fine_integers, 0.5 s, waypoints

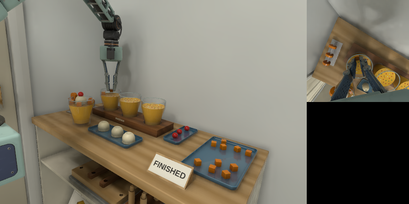R 594 264 130, 0 0 -100, 71 -70 0, 15. Base. Camera -2 -445 298, 77 59 -25, 62 -78 6
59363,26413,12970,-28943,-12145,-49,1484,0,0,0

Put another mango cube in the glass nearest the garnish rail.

59372,26419,12478,-28942,-12143,-66,2987,-1,26,-2
